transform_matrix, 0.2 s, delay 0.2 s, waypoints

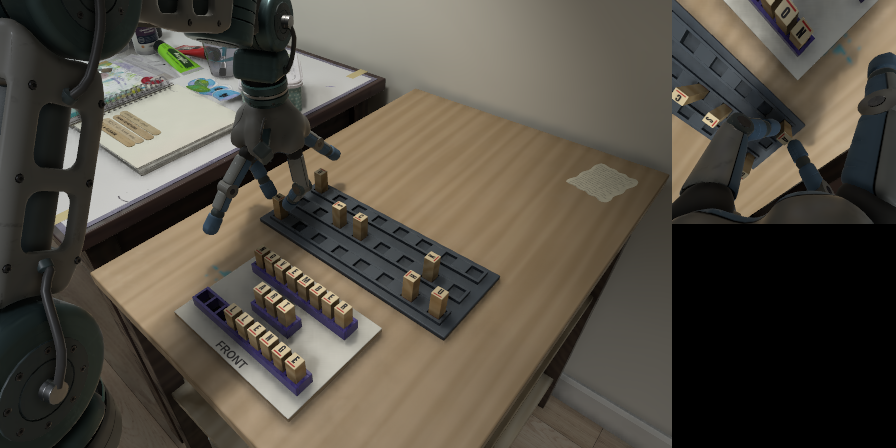R 602 79 54, 0 -1 -100, 0 100 -1, 21, tips 0 -20 157, 124 0 138, 0 20 157, -124 0 138. Base. Camera 236 -398 499, 54 53 -65, 68 -73 -3
matrix: -1.000 -0.002 -0.001 0.602 -0.002 1.000 -0.005 0.079 0.001 -0.005 -1.000 0.054; gripper: 0.021; thumb: 0.000 -0.020 0.157; index: 0.124 0.000 0.138; middle: 0.000 0.020 0.157; ring: -0.124 0.000 0.138
base: 0.000 0.000 0.000

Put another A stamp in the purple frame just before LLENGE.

matrix: -1.000 -0.002 -0.002 0.602 -0.002 1.000 -0.005 0.079 0.002 -0.005 -1.000 0.054; gripper: 0.012; thumb: 0.000 -0.015 0.157; index: 0.123 0.000 0.138; middle: 0.000 0.016 0.157; ring: -0.123 0.000 0.139
